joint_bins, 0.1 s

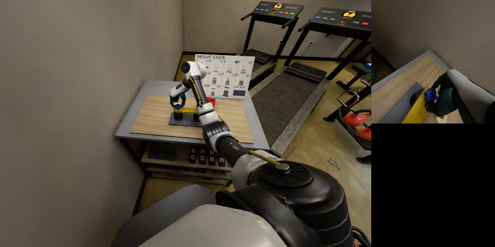R joints 45 18 80 51 -107 -53, 566 -261 1021, 0 0 -100, 40 91 -1, 18, tips 15 23 125, 15 69 126, 6 43 74, -10 40 66, -21 39 59. Torso joints 408. Base. Head -28 49. Camera 65 -41 1506, 57 -31 -77, -47 -88 0

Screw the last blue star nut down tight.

128 128 128 128 128 128 4 128 122 127 128 128 128 128 128 128 128 128 128 128 128 128 128 128 128 128 128 128
